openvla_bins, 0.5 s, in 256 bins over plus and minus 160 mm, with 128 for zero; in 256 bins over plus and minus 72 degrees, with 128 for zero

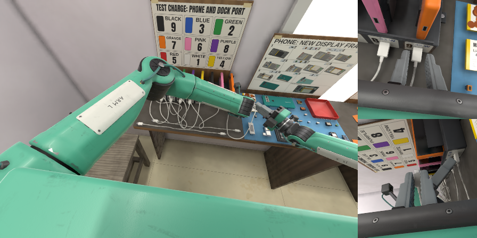R 373 -62 683, -59 -64 48, 1 59 81, 11. L 278 -72 779, 10 -11 99, 99 12 -9, 25. Base. Camera 630, 0 -59 -81

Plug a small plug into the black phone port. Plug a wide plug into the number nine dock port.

128 128 128 128 128 128 1 90 129 57 129 120 117 57 128 128 128
